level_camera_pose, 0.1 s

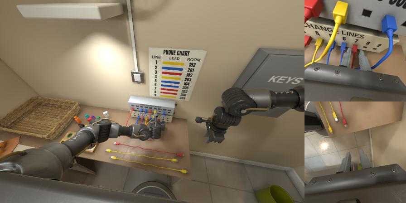R 301 545 247, 0 100 0, 17 0 99, 26. L 53 710 464, 16 64 76, 98 0 -21, 24. Base. Camera 1572, 0 72 70, 100 0 0
R575636312500600500517500599026 L513678366516564576598500479024 B500500500

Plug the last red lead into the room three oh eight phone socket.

R575636312500600500517500599022 L513670362528562573593500464024
